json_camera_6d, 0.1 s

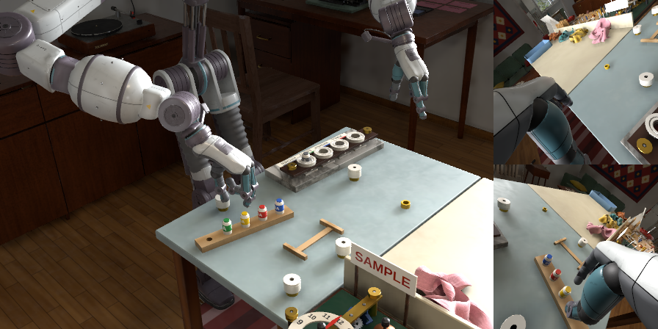R -26 80 1443, 6 86 51, 89 18 -42, 22, tips 21 29 153, 22 87 155, 9 54 93. L 466 -174 1728, 6 86 51, -39 -45 80, 84, tips 22 13 152, 22 -129 153, 9 -54 93. Base. Camera 1673, -6 -86 -51
{"right": {"position": [-0.026, 0.080, 1.443], "rotation": [0.451, -0.476, 0.755, 0.890, 0.181, -0.418], "gripper": 0.022, "thumb": [0.021, 0.029, 0.153], "index": [0.022, 0.087, 0.155], "middle": [0.009, 0.054, 0.093]}, "left": {"position": [0.466, -0.174, 1.728], "rotation": [-0.919, 0.245, -0.310, -0.391, -0.448, 0.804], "gripper": 0.084, "thumb": [0.022, 0.013, 0.152], "index": [0.022, -0.129, 0.153], "middle": [0.009, -0.054, 0.093]}, "base": [0.000, 0.000, 0.000]}

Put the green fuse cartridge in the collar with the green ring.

{"right": {"position": [-0.047, 0.100, 1.423], "rotation": [0.453, -0.475, 0.755, 0.889, 0.182, -0.419], "gripper": 0.021, "thumb": [0.021, 0.029, 0.153], "index": [0.022, 0.087, 0.155], "middle": [0.009, 0.054, 0.093]}, "left": {"position": [0.466, -0.174, 1.728], "rotation": [-0.919, 0.245, -0.310, -0.391, -0.448, 0.804], "gripper": 0.085, "thumb": [0.022, 0.014, 0.152], "index": [0.022, -0.130, 0.153], "middle": [0.009, -0.054, 0.093]}, "base": [0.000, 0.000, 0.000]}
